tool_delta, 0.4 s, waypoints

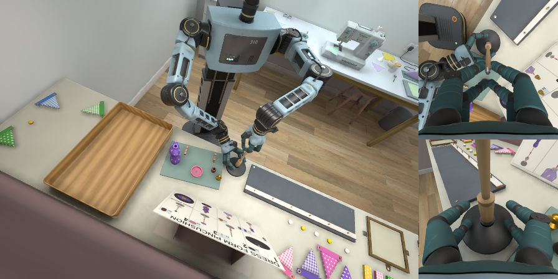R 301 895 403, 55 42 -72, -79 1 -61, 59, tips 19 -38 131, 19 37 131, -19 37 131, -19 -38 131. L 287 687 397, 0 100 0, 28 0 -96, 4, tips 19 10 131, 19 -10 131, -19 -5 130, -19 5 130. Base. Camera 937, 14 85 51, 99 -16 0

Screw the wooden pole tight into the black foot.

R495499503499500500500t500500500i500500500m500500499r500498501 L510485501500500620497t500484492i500524487m500521487r500479487 B500501500
